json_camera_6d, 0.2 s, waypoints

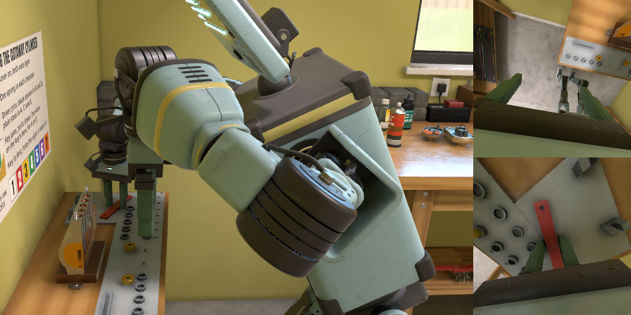R -322 121 1379, -4 94 34, -96 -13 25, 30. L -134 78 777, -5 94 34, -11 -34 93, 110. Base. Camera 608, 4 -94 -34
{"right": {"position": [-0.322, 0.121, 1.379], "rotation": [-0.274, 0.315, -0.909, -0.961, -0.127, 0.246], "gripper": 0.030}, "left": {"position": [-0.134, 0.078, 0.777], "rotation": [-0.993, -0.012, -0.119, -0.108, -0.339, 0.934], "gripper": 0.110}, "base": [0.000, 0.000, 0.000]}

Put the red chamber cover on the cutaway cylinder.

{"right": {"position": [-0.322, 0.123, 1.380], "rotation": [-0.274, 0.316, -0.908, -0.961, -0.129, 0.246], "gripper": 0.030}, "left": {"position": [-0.134, 0.078, 0.777], "rotation": [-0.993, -0.012, -0.119, -0.108, -0.340, 0.934], "gripper": 0.110}, "base": [0.000, 0.000, 0.000]}
